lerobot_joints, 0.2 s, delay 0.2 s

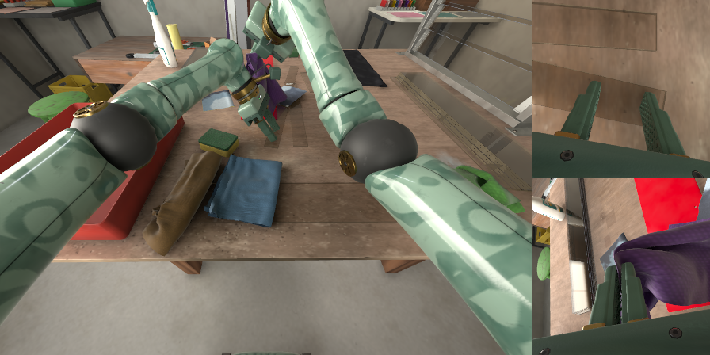R joints 102 -15 -14 44 39 -80 62, 841 29 186, 72 39 -57, 0 -82 -57, 4. L joints 109 -1 -79 28 141 -98 -44, 712 -21 21, -9 -54 -83, -98 19 -1, 41. Torso joints 105. Base. Head 0 50. Camera 262 0 347, 64 0 -77, 0 -100 0
{"right_j1.pos": 101.8, "right_j2.pos": -15.2, "right_j3.pos": -13.7, "right_j4.pos": 43.7, "right_j5.pos": 39.4, "right_j6.pos": -80.1, "right_j7.pos": 62.5, "right_grip.pos": 3, "left_j1.pos": 109.3, "left_j2.pos": -1.3, "left_j3.pos": -79.4, "left_j4.pos": 28.2, "left_j5.pos": 140.8, "left_j6.pos": -98.1, "left_j7.pos": -43.9, "left_grip.pos": 37, "t1.pos": 104.8, "forward.pos": 0.0, "left.pos": 0.0, "turn_left.pos": 0.0, "pan.pos": 0.1, "tilt.pos": 50.0}

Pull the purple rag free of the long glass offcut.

{"right_j1.pos": 102.4, "right_j2.pos": -15.2, "right_j3.pos": -14.4, "right_j4.pos": 44.9, "right_j5.pos": 38.2, "right_j6.pos": -81.6, "right_j7.pos": 63.3, "right_grip.pos": 5, "left_j1.pos": 108.9, "left_j2.pos": -2.6, "left_j3.pos": -79.4, "left_j4.pos": 25.7, "left_j5.pos": 141.0, "left_j6.pos": -99.0, "left_j7.pos": -44.5, "left_grip.pos": 37, "t1.pos": 104.2, "forward.pos": 0.0, "left.pos": 0.0, "turn_left.pos": 0.0, "pan.pos": 0.2, "tilt.pos": 50.0}
